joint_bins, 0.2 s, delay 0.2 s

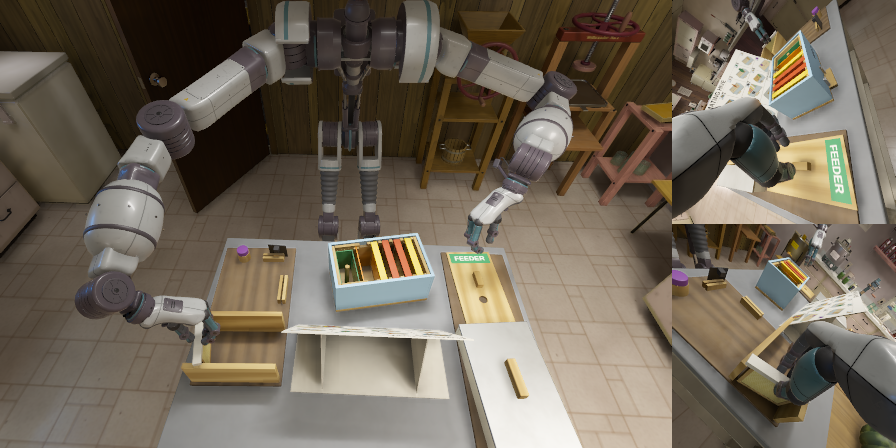R joints 100 42 -94 44 130 -81 -109, 833 -411 119, 9 1 -100, -20 98 -1, 14, tips 22 40 154, 30 74 156, 5 74 155. L joints 25 72 -13 122 77 -55 -34, 567 364 151, 22 14 -97, -47 88 2, 31, tips 21 -32 153, 30 -84 155, 6 -84 154. Torso joints 503. Base. Camera 1238 -70 954, -68 0 -73, 1 100 0

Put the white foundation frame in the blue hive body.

131 131 129 133 126 126 132 0 128 128 128 128 128 128 128 128 128 127 128 128 128 128 129 128 66 128 128 128 128 128 128 128 128 128 128 128 128 128
